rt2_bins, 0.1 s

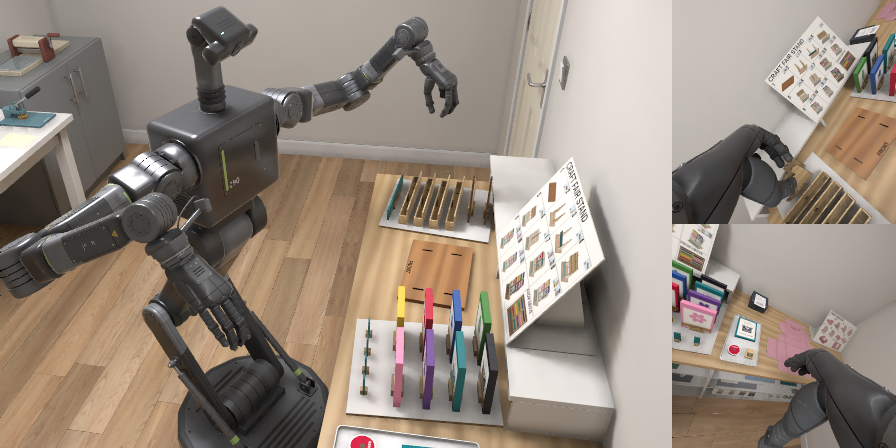R 374 -427 363, 0 0 -100, 100 1 0, 96, tips 15 -12 123, 21 106 124, 4 106 125, -13 107 122, -28 104 102. L 342 509 400, 0 0 -100, -100 0 0, 20, tips 15 -29 124, 24 -64 125, 6 -64 125, -10 -40 67, -22 -39 60. Base. Camera 998 -974 1128, -46 68 -57, 83 55 -1

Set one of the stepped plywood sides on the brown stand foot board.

0 128 128 128 128 128 128 0 128 128 128 128 128 128 128 128 128 128 128 128 128 128 128 130 131 127 128 128 130 201 128 128 128 128 128 128 128 128 128 128 128 128 128 128 128 128 128 128
